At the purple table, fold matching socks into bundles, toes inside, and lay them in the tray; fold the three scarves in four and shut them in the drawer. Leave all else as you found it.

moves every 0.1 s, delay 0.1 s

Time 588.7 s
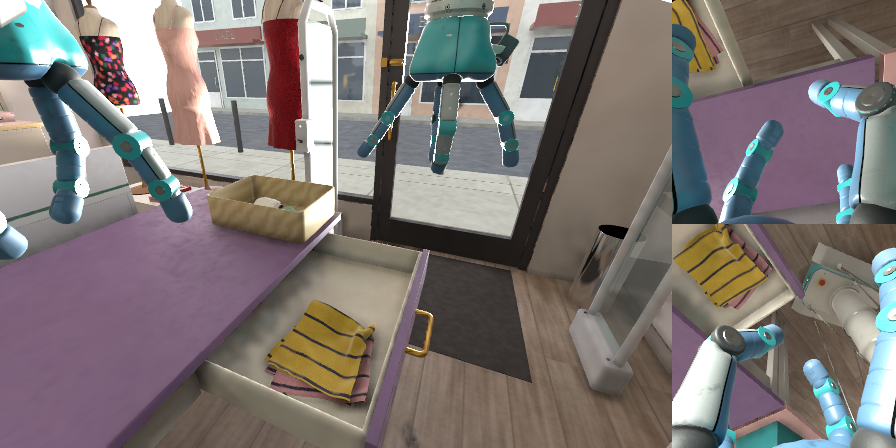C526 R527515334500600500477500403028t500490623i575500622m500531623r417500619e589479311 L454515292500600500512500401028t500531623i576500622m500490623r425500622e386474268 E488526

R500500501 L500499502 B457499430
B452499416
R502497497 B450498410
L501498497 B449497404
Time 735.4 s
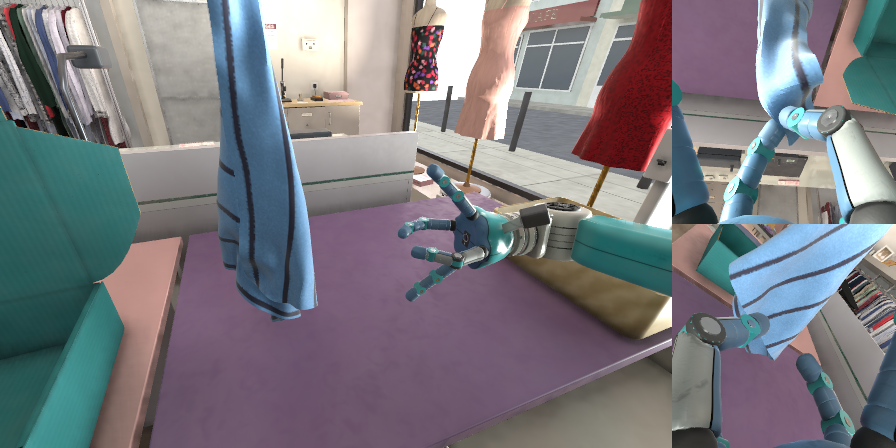C528 R524548333401501485485500599032t500477623i596500609m500522623r406500610e600529275 L476469328492598519468516406000t500505621i592500612m500493622r408500612e423437278 E488528

hold
hold
hold
hold
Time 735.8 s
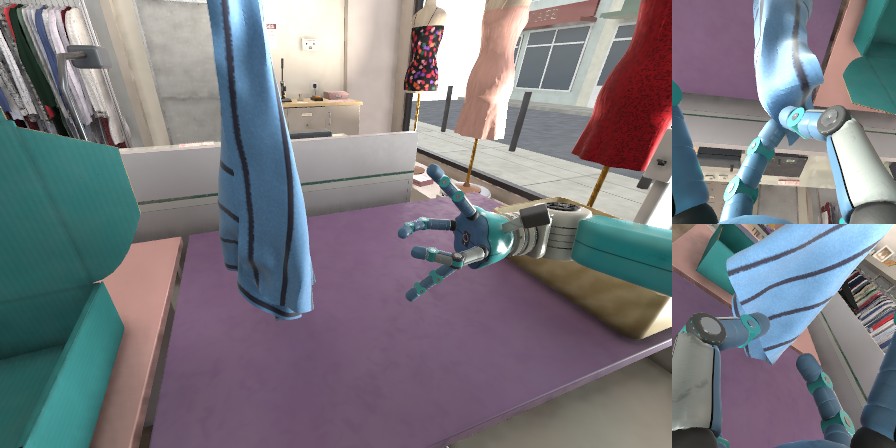C528 R524548333401501485485500599032t500477623i596500609m500522623r406500610e600529275 L476469328492598519468516406000t500505621i592500612m500493622r408500612e423437278 E488528

hold
hold
hold
hold
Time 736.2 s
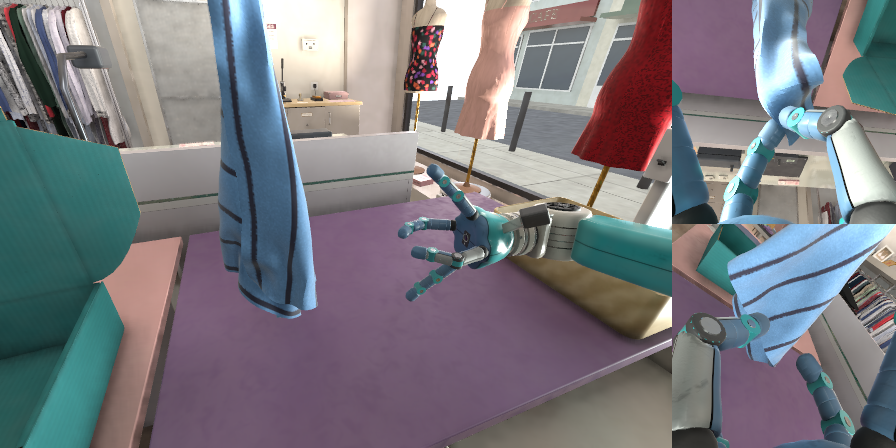C528 R524548333401501485485500599032t500477623i596500609m500522623r406500610e600529275 L476469328492598519468516406000t500505621i592500612m500493622r408500612e423437278 E488528

hold
hold
hold
hold
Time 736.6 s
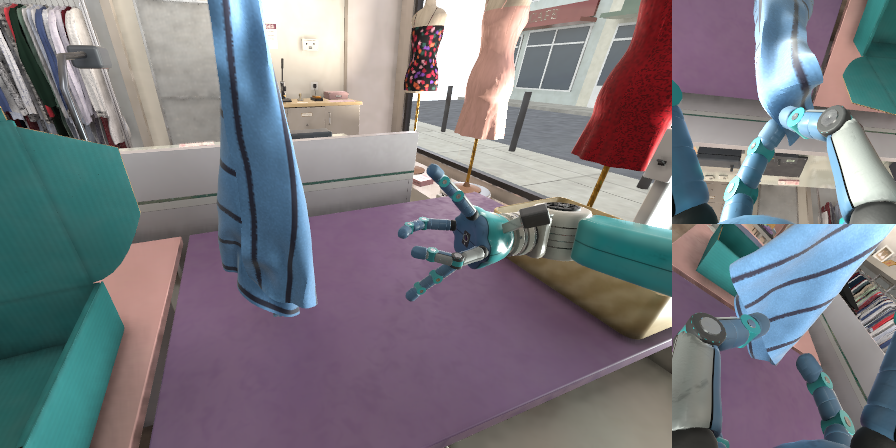C528 R524548333401501485485500599032t500477623i596500609m500522623r406500610e600529275 L476469328492598519468516406000t500505621i592500612m500493622r408500612e423437278 E488528

hold
hold
hold
hold
